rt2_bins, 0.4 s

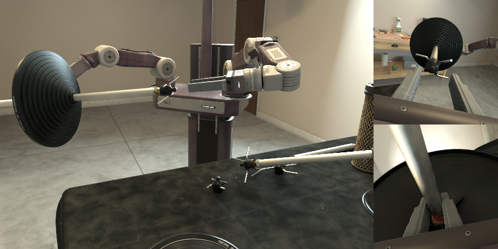R 681 -268 237, 71 71 4, -7 12 -99, 22. L 571 186 299, 23 -96 -13, -97 -23 0, 50. Camera 1355 500 465, -87 -37 -32, -40 92 0

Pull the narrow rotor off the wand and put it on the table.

0 128 128 128 128 128 128 255 134 117 125 127 126 125 146
